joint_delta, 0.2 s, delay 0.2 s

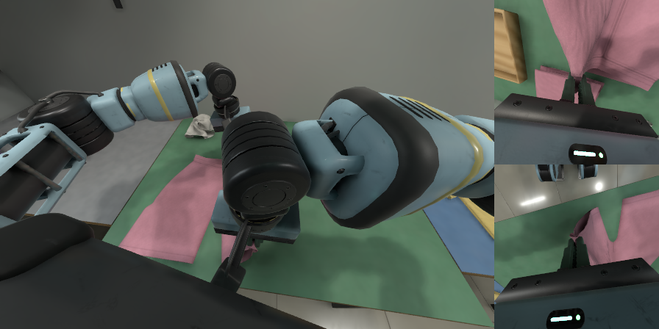R joints 125 5 -83 119 98 -95 105, 306 40 163, -1 0 -100, -16 99 0, 3. L joints 116 35 -81 84 92 -84 57, 599 168 113, 4 -22 -98, -15 96 -22, 8. Torso joints 344. Base. Head 17 49. Camera 210 23 482, 63 19 -75, 29 -96 0

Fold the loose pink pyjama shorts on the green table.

R523437520439517488506498 L496550517521524504470501 B500500500 E499500
